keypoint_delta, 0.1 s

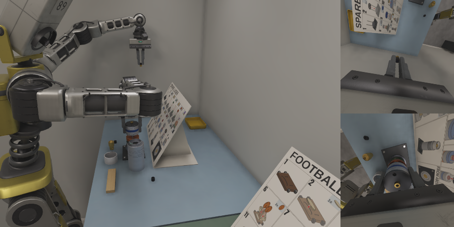R -167 419 898, 0 100 0, 98 0 18, 58. L -157 165 1207, 0 100 0, -98 0 -18, 10. Base. Camera 1397, 0 35 93, 100 -1 0

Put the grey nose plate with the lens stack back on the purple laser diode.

R500514500510500502490500499 L500500500509500502489500498 B500500500
